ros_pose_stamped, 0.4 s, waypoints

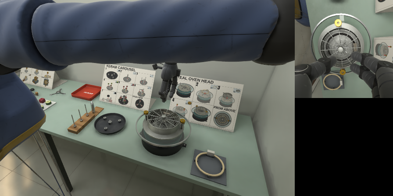R 547 -524 295, 1 5 -100, 99 -13 0, 30, tips 0 -27 177, 15 25 178, -15 25 178. Base. Camera -156 -699 725, 79 31 -53, 37 -93 0
pose: {position: {x: 0.5470, y: -0.5244, z: 0.2953}, orientation: {x: -0.752, y: -0.659, z: -0.019, w: 0.015}}
gripper: {position: 0.0304}
thumb: {thumb_x: 0.0000, thumb_y: -0.0274, thumb_z: 0.1767}
index: {index_x: 0.0152, index_y: 0.0255, index_z: 0.1777}
middle: {middle_x: -0.0152, middle_y: 0.0255, middle_z: 0.1777}
base: {forward: 0.0000, left: 0.0000, turn_left: 0.000}

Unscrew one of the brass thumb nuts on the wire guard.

pose: {position: {x: 0.5336, y: -0.5337, z: 0.2804}, orientation: {x: -0.754, y: -0.656, z: 0.001, w: 0.004}}
gripper: {position: 0.0306}
thumb: {thumb_x: 0.0000, thumb_y: -0.0276, thumb_z: 0.1760}
index: {index_x: 0.0152, index_y: 0.0257, index_z: 0.1778}
middle: {middle_x: -0.0152, middle_y: 0.0257, middle_z: 0.1778}
base: {forward: 0.0000, left: 0.0001, turn_left: 0.000}
